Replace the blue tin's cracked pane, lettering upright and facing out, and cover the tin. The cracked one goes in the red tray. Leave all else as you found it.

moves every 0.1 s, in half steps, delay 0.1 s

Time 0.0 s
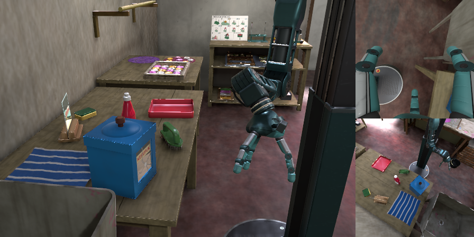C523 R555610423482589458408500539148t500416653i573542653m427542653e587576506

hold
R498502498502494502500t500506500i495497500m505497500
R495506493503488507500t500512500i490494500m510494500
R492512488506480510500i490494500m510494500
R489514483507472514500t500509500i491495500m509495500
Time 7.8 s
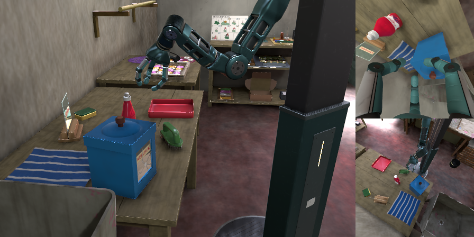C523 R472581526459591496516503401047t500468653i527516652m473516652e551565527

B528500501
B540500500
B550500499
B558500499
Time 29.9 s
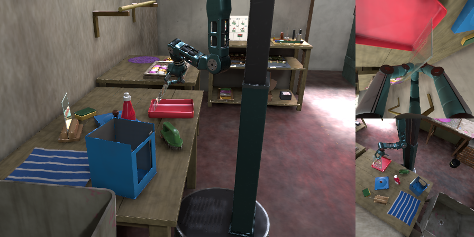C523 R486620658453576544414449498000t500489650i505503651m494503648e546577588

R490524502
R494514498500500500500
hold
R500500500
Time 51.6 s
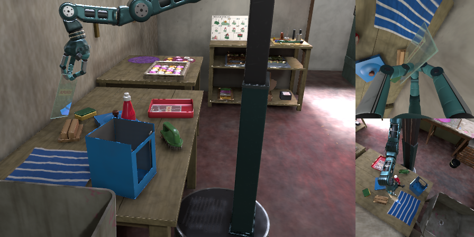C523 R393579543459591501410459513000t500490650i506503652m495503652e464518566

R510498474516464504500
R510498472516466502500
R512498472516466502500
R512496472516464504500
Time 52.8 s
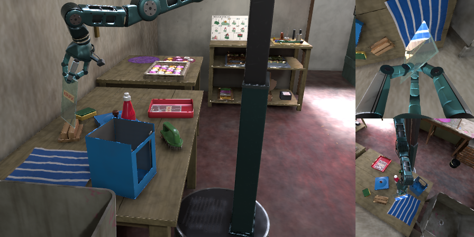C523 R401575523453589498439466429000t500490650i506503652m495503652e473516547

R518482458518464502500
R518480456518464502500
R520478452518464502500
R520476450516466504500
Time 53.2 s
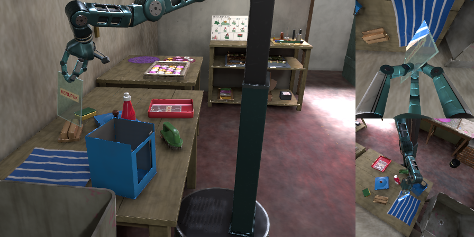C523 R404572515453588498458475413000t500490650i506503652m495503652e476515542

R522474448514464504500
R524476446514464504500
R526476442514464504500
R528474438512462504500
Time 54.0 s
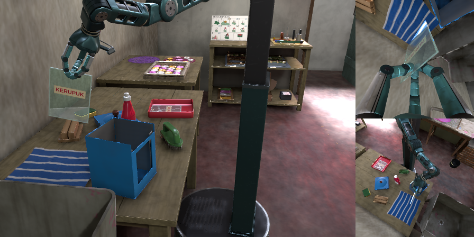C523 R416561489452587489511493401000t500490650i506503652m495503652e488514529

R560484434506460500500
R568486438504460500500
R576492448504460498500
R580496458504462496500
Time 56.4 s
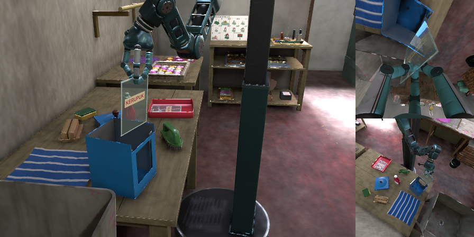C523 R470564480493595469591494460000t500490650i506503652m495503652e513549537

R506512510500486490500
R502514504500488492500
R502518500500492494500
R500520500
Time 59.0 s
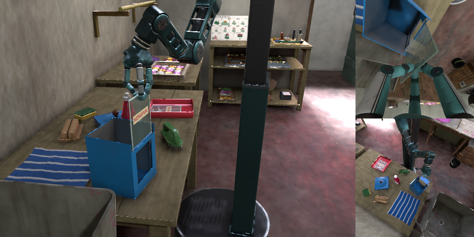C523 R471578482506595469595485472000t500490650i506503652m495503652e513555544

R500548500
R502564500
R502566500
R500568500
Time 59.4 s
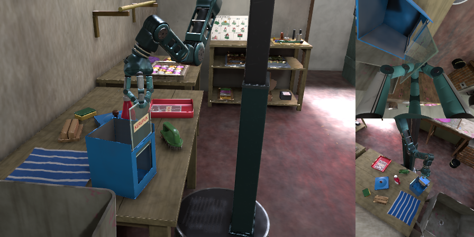C523 R471586481506595469595485472000t500490650i506503652m495503652e514558546

R500568502
R500568502
R500568500
R502560500500500502500
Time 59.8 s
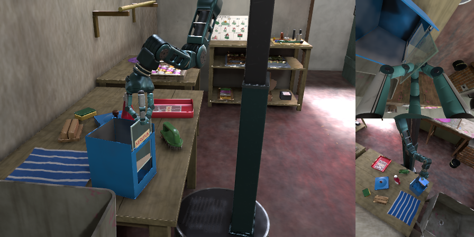C523 R471603481506595469595485472000t500490650i506503652m495503652e517561551

R502550500
R500534500
R500522502t500515491i475486480m525486480
R500510502t500505498i491495495m509495495
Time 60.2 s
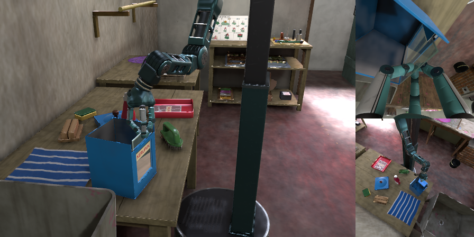C523 R472613481505595469595486472000t500490650i506503652m495503652e518562552

Rt500499500i501500500m499500500
Rt500499500
Rt500499499i501501499m499501499
R500500500t500499499i501501499m499501499
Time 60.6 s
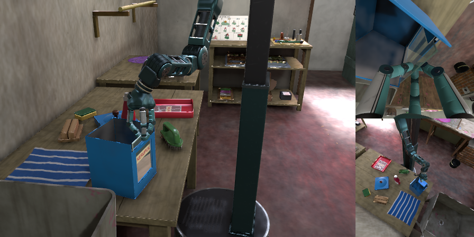C523 R472614482505595469595486472003t500487651i507504653m494504653e518562552

Rt500495500i505503499m495503499
Rt500492501i507504500m492505500
Rt500492502
Rt500497502
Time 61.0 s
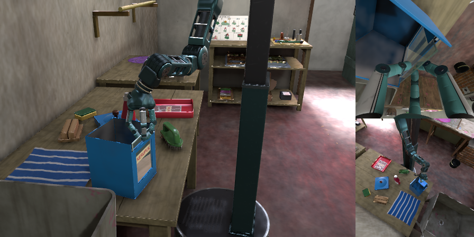C523 R472614481505595469595486472015t500481651i512507652m488507652e518562552

Rt500501501
Rt500503500
Rt500503500
hold
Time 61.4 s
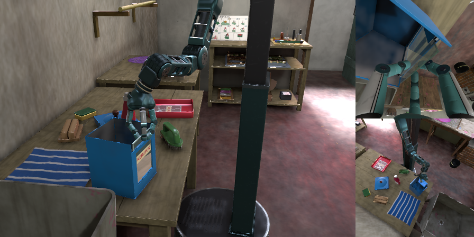C523 R472614481505595469595486472019t500481652i515509653m485509652e518562552

hold
R500474500
R496448502t500497500i503502500m497502500
R480434516502502504500t500492500i508504500m492504500
R460438536506504508500t500486500i512507500m488507500
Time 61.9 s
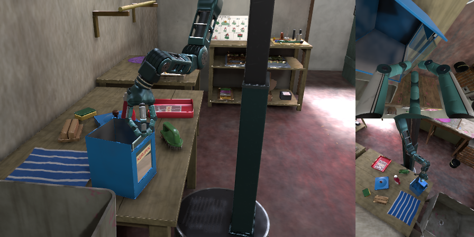C523 R471608482505595469595486472020t500482652i515509653m485509652e517562551

R442454554508504508500i511506500m489506500
R428472566508504508500
R420484574508504508500
R420492576506504508500
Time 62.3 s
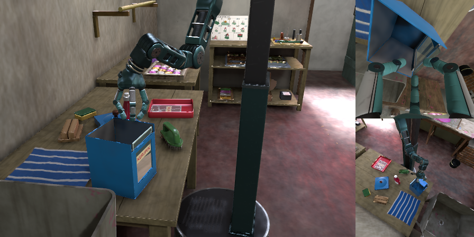C523 R458598494498597474595494468047t500468652i527516653m473516652e512562555

R422496576506502508500
R424498576506502508500
R426500578506504508500
R426504580506504508500
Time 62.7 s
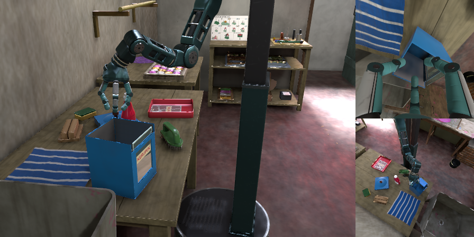C523 R440597511492597478594500466048t500468652i528516653m472516652e506562561

R428506580506504506500
R430508582506504506500
R434510584506504506500
R438512588506504506500
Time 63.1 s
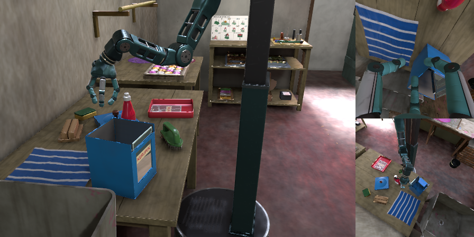C523 R427598526488598482593505464048t500468652i528516653m472516652e502562566

R444514590506504508500
R450520594506504508500
R462528596506504506500
R472534598506504506500
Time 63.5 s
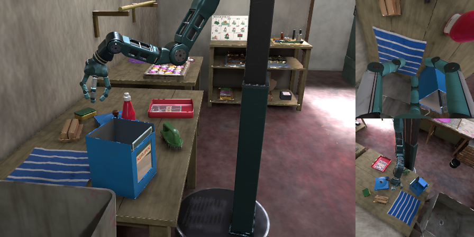C523 R414601545483598487592511462049t500468652i528516653m472516652e499563573

R484540598504506506500
R496544598504506506500
R504548596504506506500
R510550594504506506500
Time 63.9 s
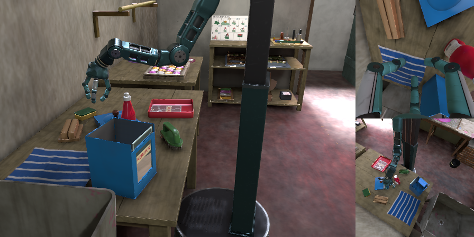C523 R410611569478597491590516459049t500468652i528516653m472516652e503567584

R514552594504506504500
R518552594506506504500
R522554592506506504500
R524554590504506506500
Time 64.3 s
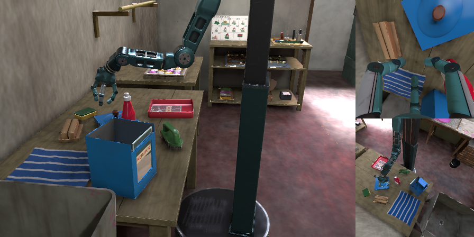C523 R412621587475597494587520456049t500468652i528516653m472516652e508570589

R524552590504506506500
R526552586504506504500
R522542570504506504500
R518532552
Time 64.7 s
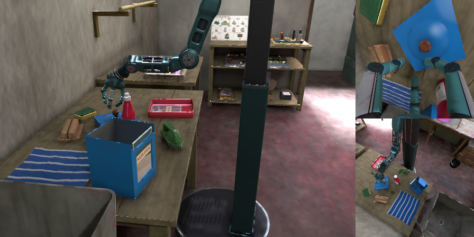C523 R417632607472596498585524453049t500468652i528516653m472516652e514572595

R508516530502502502500
R502506512
hold
hold
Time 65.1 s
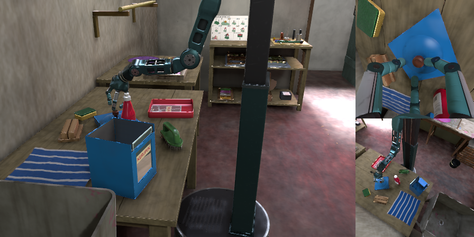C523 R420637614471596500584525451049t500468652i528516653m472516652e515572596

hold
hold
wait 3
R500518498t500505500i495497500m504498500
R500536498
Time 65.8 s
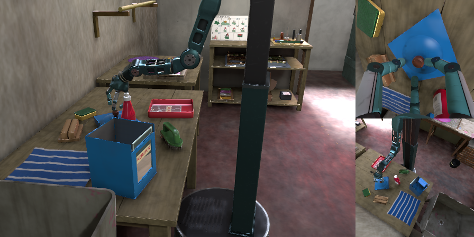C523 R420637614470596500583526451048t500468652i528516653m472516652e515572596

R500542498m504498500
R500536500t500505500i495497500m504498500
R500522500i495497500m504498500
Rt500504500i495497500m504498500
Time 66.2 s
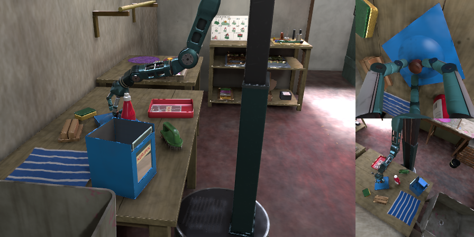C523 R420645614471596500584525451036t500474652i522513653m476514652e513572597

Rt500505500i499500500m504498500
Rt500499500m504498500
Rt500499500m504497500
Rt500506497i490494496m507496497
R500498500t500513495i484491493m513493493
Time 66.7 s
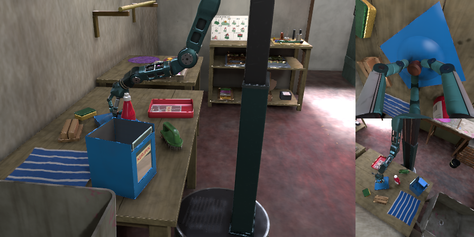C523 R420645614471596500584526451032t500475653i521512653m480511653e513571597

R500486500t500514495i483490492m514492492
R500470500
R500468500
R502474500t500512495i483490492m514492493
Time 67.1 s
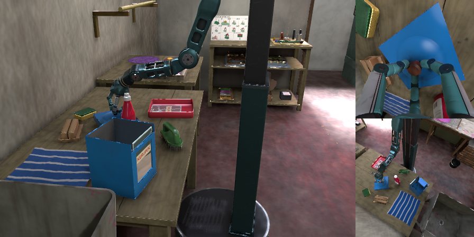C523 R420642614471596500584526451028t500477652i520511653m481511652e514572596

R500484500t500514494i481489490m516491491
Rt500516493i479488489m518490490
Ri478488488m519489489
R500498500i478488488
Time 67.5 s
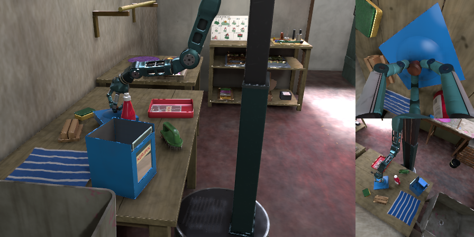C523 R420639614471596500584526451028t500477652i519511653m482511652e515572596

Ri478488488
hold
R498496498
R488486482500498500500
R474472462500494502500
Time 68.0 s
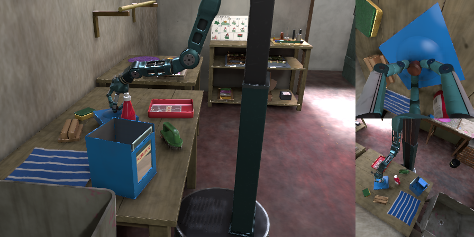C523 R419638612471596500584526452028t500477652i519511653m482511652e514572596

R460460442500490504500
R454450428500488504500
R452446420500488504500
R452444418500488504500
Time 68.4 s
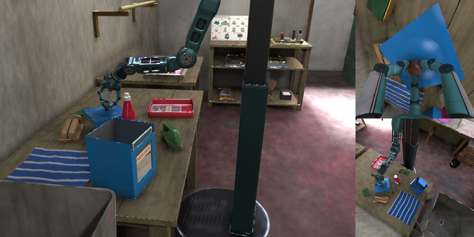C523 R411630600468595498586528458028t500477652i519511653m482511652e511571594

R456442416500488506500i478489488
R460442416500488504500i478489488
R468444414500488504500i478489488m518490490
R472444410500488504500i478489488
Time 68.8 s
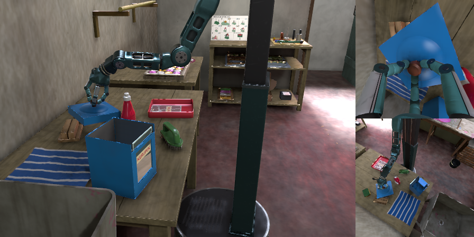C523 R401618582466594495589531466028t500477652i519511653m482511652e503568588

R482444408500488502500i478489488
R488442406498488502500i478489488
R502446408498488500500i478489488
R514448408500486500500i477489488
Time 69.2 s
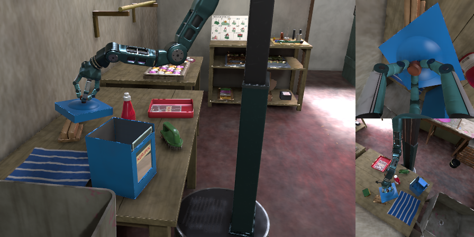C523 R398606562465593492591532473028t500477652i519511653m482511652e498564581

R528448408500486498500i477489488
R538450410500488498500i477489488
R548454414500488496500i477489487
R556458416500488496500i477489487
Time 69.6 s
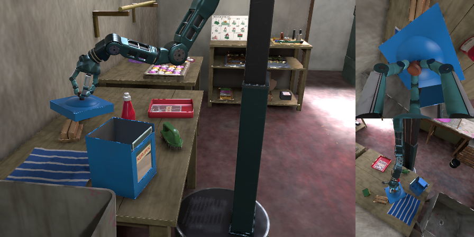C523 R406594540467594489594531483028t500477652i519511653m482511652e499562572

R562462416500488496500i477489487
R566468420502488496500i477490487
R568472420502488496500i477490487
R570478420500488496500i477490487
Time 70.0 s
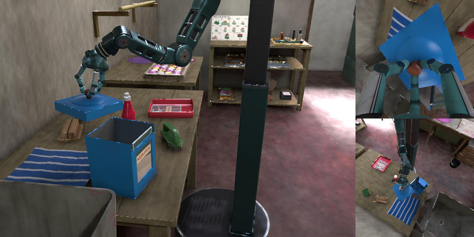C523 R418588524470595488595529491028t500477652i519511652m482511652e502562567

R572484420500488496500i477490487
R572490420502488496500i477490487m518490490
R574494420502486496500i477490487
R576500422502486496500i477490487
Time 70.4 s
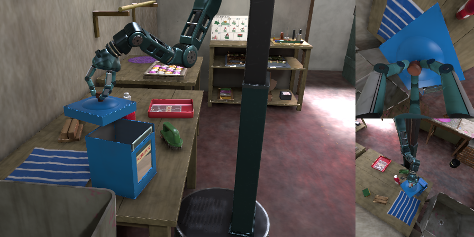C523 R436585505474596486597526501028t500477652i519511652m482511652e508562558

R574506424502486496500i477490487
R568512430502486498500i477490487
R552520448502488498500i477490487
R532526468502490498500t500516492i477490487
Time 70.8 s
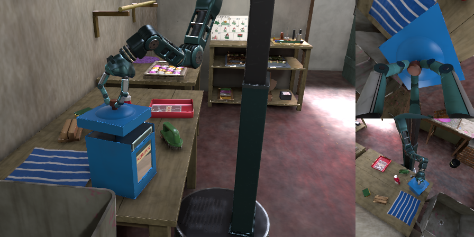C523 R449587491477596485596525511028t500477652i519511652m482511652e513561553

R514520486i477490487
R504508498i477490488
Ri477490488
Ri476490487m518490490
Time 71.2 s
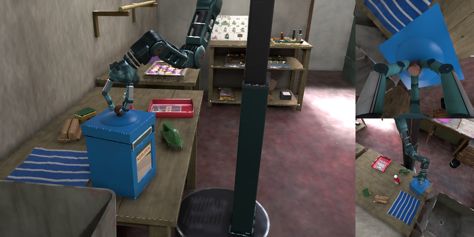C523 R452591488478596485596524514028t500478652i519511652m482511652e515561552

Ri476490487
Ri476491487m518490490
R500500500i476491487m518490490
Ri476491487m518491490
R500500500500500498500i476491487m518491490
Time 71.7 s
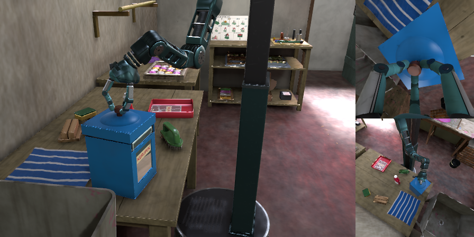C523 R452591488478597485596524514028t500478652i519511652m482511652e515562552

R500500500i476491487m518491490
R500504502500500498500i476491487m518491490
R500506502i476491487m518491491
R500510500i476491487m518491491
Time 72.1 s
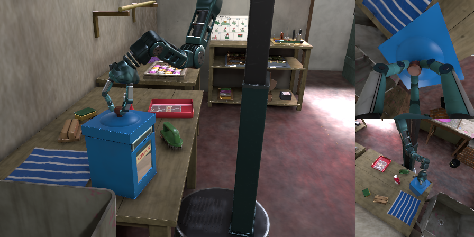C523 R452592488479597485596523514028t500478652i519511652m481511652e515561552

R500512500i476491487m518491491
R502516500i476491487m518491491
R502520500t499516493i476491487m518491490
R500524500i476491487m518491490
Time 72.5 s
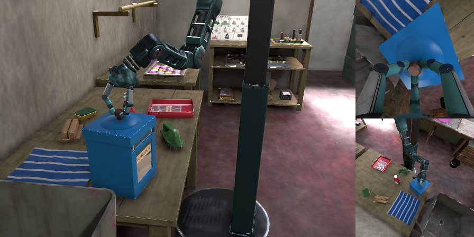C523 R452595488480597485597522514028t500478652i519511652m481511652e515562553

R500526502i476491487m518491490
R500522502i476492487m519491491
R500514502i476492487m519491491
R500508500i475492487m519491490
